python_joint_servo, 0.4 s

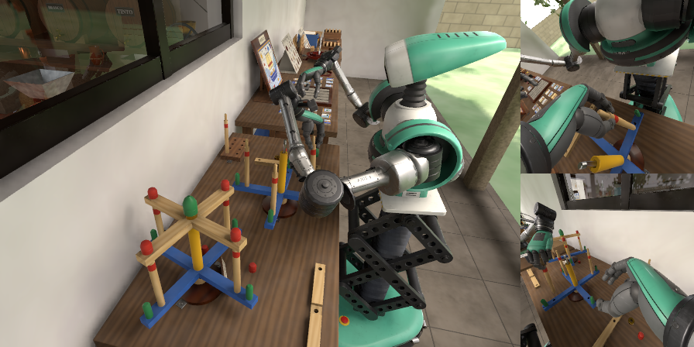R joints 19 52 31 120 109 -92 22, 372 -265 349, -14 67 -73, 90 39 18, 38, tips 15 21 124, 24 73 125, 7 73 125, -10 40 66, -21 39 60. L joints 83 37 -56 108 126 -102 -46, 324 65 292, -15 8 -99, 65 76 -4, 9, tips 15 -35 124, 24 -57 125, 6 -60 125, -10 -43 56, -22 -42 51. Torso joints 249. Base. Camera 317 978 774, 17 -81 -56, -98 -22 2
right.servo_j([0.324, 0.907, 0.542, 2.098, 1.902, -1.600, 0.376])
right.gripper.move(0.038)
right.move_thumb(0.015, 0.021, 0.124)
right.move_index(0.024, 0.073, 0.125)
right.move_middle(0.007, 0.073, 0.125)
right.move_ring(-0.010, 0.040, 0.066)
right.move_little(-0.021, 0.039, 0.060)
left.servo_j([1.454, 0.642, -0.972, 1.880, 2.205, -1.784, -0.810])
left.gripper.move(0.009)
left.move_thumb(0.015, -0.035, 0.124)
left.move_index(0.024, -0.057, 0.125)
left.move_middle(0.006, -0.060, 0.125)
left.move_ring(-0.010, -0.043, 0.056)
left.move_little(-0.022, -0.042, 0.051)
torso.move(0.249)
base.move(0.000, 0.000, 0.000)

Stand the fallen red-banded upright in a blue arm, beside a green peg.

right.servo_j([0.325, 0.908, 0.542, 2.097, 1.903, -1.600, 0.376])
right.move_thumb(0.015, 0.021, 0.125)
left.servo_j([1.383, 0.692, -0.948, 2.076, 2.176, -1.716, -0.838])
left.gripper.move(0.000)
left.move_thumb(0.016, -0.050, 0.119)
left.move_index(0.022, -0.050, 0.122)
left.move_middle(0.006, -0.051, 0.121)
left.move_little(-0.021, -0.042, 0.051)
